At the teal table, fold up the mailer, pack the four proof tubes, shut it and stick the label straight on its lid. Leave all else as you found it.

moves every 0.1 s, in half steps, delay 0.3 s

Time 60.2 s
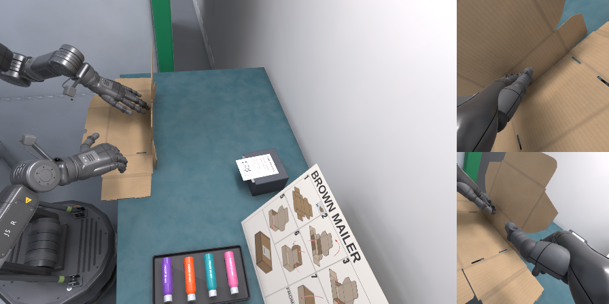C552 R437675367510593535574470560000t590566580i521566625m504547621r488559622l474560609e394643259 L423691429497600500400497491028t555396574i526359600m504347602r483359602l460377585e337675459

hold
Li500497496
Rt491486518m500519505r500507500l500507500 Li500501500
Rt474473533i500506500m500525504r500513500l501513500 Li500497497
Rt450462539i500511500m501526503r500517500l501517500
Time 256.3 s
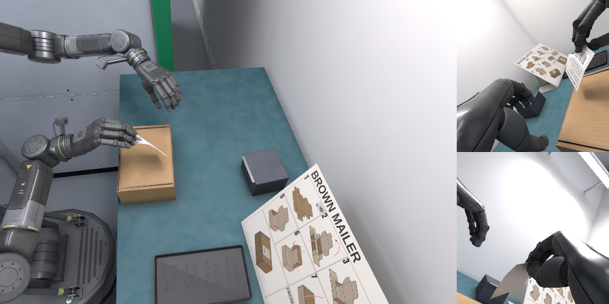C552 R452656376591539515538408506000t515549622i521556624m504559624r488555621l473558610e400668287 L467663414537585462441553561060t515491624i521416625m504416625r488416622l472413609e364655464

R493546496500500502500e490506498
R489542495499500504500e492506498
R487538495499500506500t503513494i499486494m501494497r500499500e490506498
R482536496498500510500
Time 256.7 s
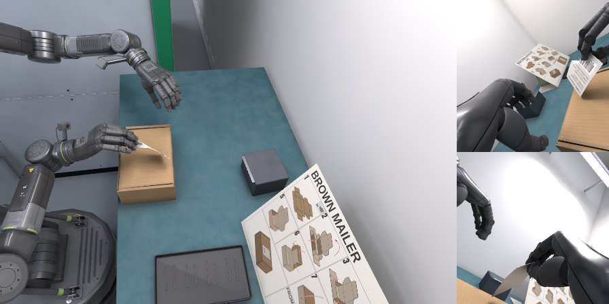C552 R451663376591539515539408506000t515549622i521556624m504559624r488554621l473557610e398670287 L467663414537585462441553561060t515491624i521416625m504416625r488416622l472413609e364655464

R482532496499500512500t504513494
R484530497499500514500r500499500
R486528497499500516500
R490516498
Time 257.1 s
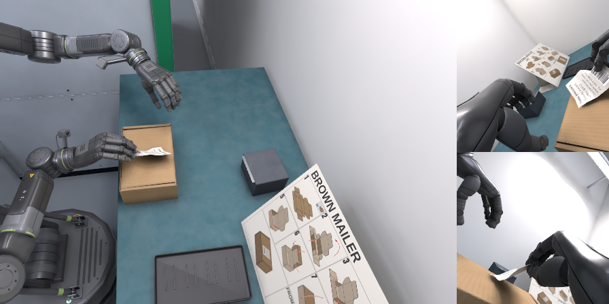C552 R449671375589543515542410507000t514549623i520556624m504559624r488553621l473557610e396671287 L467663414537585462441553561060t515491624i521416625m504416625r488416622l472413609e364655464

R495506497
hold
hold
hold
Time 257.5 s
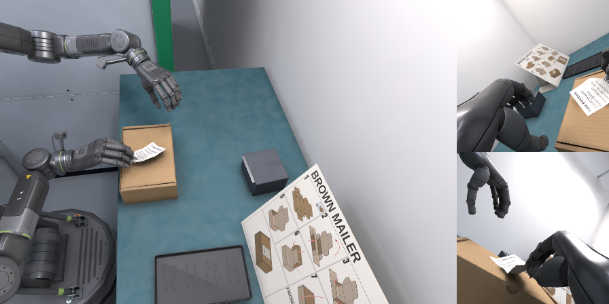C552 R446677375585551515551414508000t514548622i520556624m504559624r488552621l473557610e393673286 L467663414537585462441553561060t515491624i521416625m504416625r488416622l472413609e364655464

hold
hold
R500498500
hold
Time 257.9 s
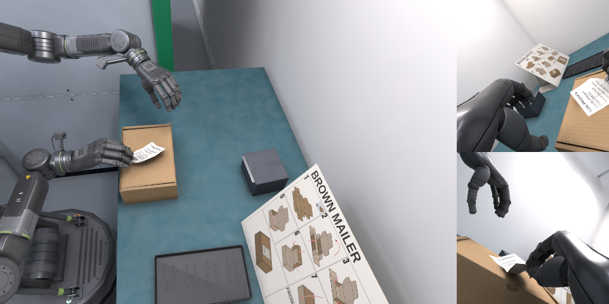C552 R446678375585551515551414508000t514548622i520556624m504559624r488552621l473557610e393673286 L467663414537585462441553561060t515491624i521416625m504416625r488416622l472413609e364655464

hold
hold
R502478498501500494500
R504460499501500488500
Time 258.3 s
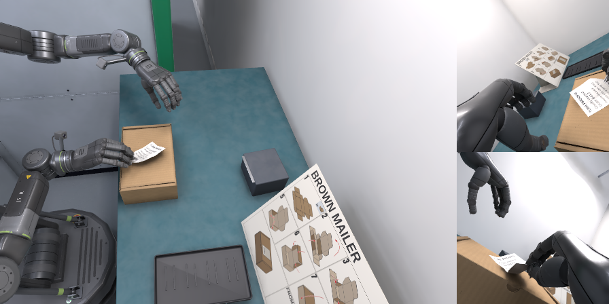C552 R446678375585551514551414508000t514548622i520556624m504559624r488552621l473557610e393673287 L467663414537585462441553561060t515491624i521416625m504416625r488416622l472413609e364655464

R509450498501500484500e518488500
R509450498503500486500e520488500
R511450498502500490500t505513494m500494497r500499500
R512450501502500492500
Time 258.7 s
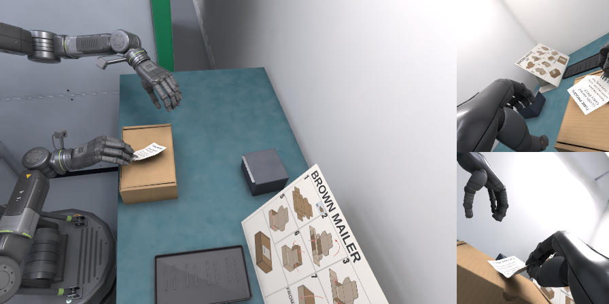C552 R447674375587548515547412507000t514548622i520556624m504559624r488552621l473557610e394672287 L467663414537585462441553561060t515491624i521416625m504416625r488416622l472413609e364655464

R514452501
R512454501501500496500r500501500
R510460500
R506470499
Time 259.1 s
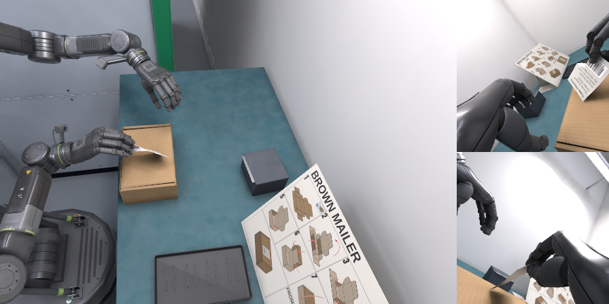C552 R449664376590541515540409506000t514548622i520556624m503558624r488552621l473557610e398670287 L467663414537585462441553561060t515491624i521416625m504416625r488416622l472413609e364655464

R500484498
R498492498
hold
hold
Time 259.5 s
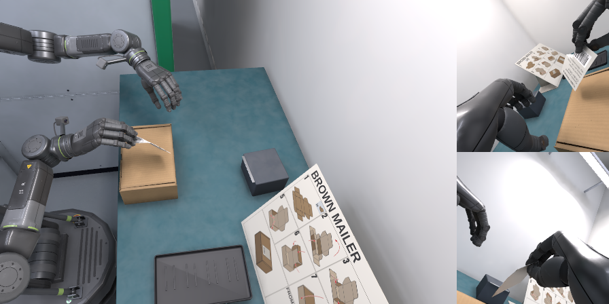C552 R452656376591539515539408506000t514548622i520556624m503558624r488553621l473557610e400669288 L467663414537585462441553561060t515491624i521416625m504416625r488416622l472413609e364655464

hold
Rt506513495m500507499r500507500l501508500
Rr501508500l499513502
Ri500486494m501507499r501510502l499513501
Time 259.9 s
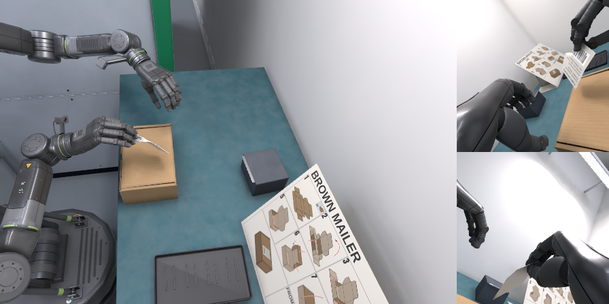C552 R452655376591539515539408506000t514548622i520556624m503558624r488553621l473557610e400668288 L467663414537585462441553561060t515491624i521416625m504416625r488416622l472413609e364655464

Rt507510495m502507498r501512502l501513500
Rm502507498r500512502l502513499
Rm501507499r500511501l502510499
Rm499510501r499511500l501507499
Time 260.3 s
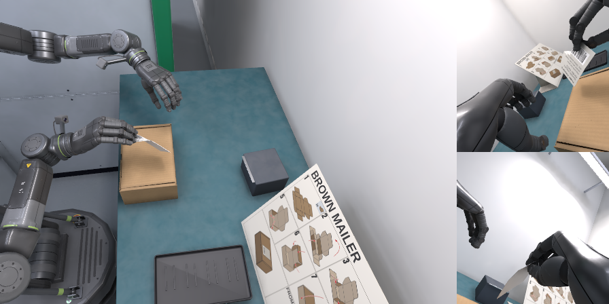C552 R452655376591539515539408506000t514550622i520557625m503562622r488559621l472567611e400668288 L467663414537585462441553561060t515491624i521416625m504416625r488416622l472413609e364655464

Ri498487494m497512502r499511500l500505499
hold
hold
hold
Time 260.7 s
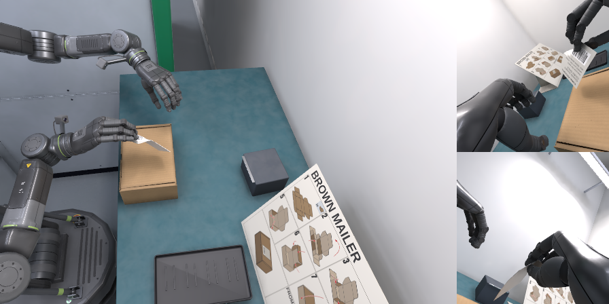C552 R452655376591539515539408506000t514549622i522556624m505573621r489575623l474582610e400668288 L467663414537585462441553561060t515491624i521416625m504416625r488416622l472413609e364655464

hold
R498500498511506498500e499502512
R500500500521510498500
R500502502527514498500
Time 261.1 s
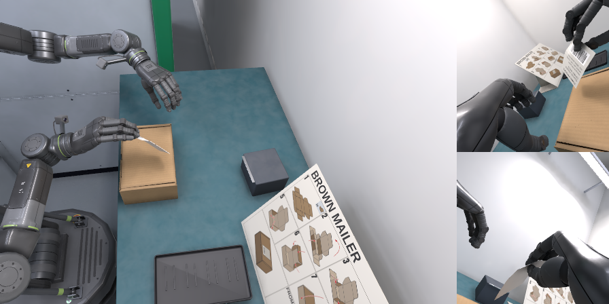C552 R452655376591539515539408506005t514549622i521556624m502582623r488583623l474585609e400668288 L467663414537585462441553561060t515491624i521416625m504416625r488416622l472413609e364655464

R500502500527514498500
R498500500527514498500
R500500500527514498500
R500502502529514498500
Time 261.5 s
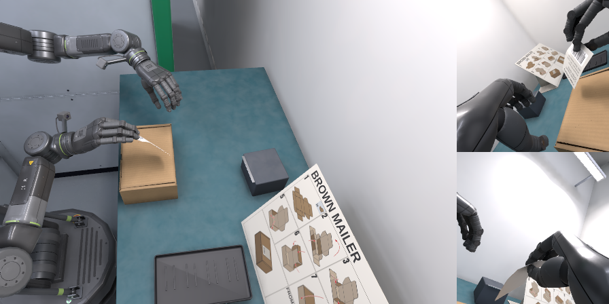C552 R452656376592537514538408493005t514549622i521556624m502582623r488583623l474585609e399670292 L467663414537585462441553561060t515491624i521416625m504416625r488416622l472413609e364654464

R500502500527514498500
R500500500527514500500
R500500500527514500500
R500500500527514498500
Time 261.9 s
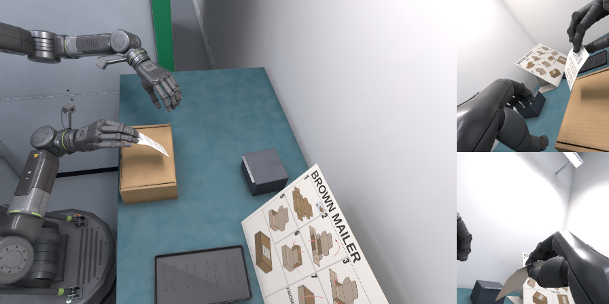C552 R453656377594533512535411472005t514549622i521556624m502582623r488583623l474585609e395673299 L467663414537585462441553561060t515491624i521416625m504416625r488416622l472413609e364655464

R498502500527514498500e492502537
R500502500527514498500
R500500500527514498500
R500500500527514500500
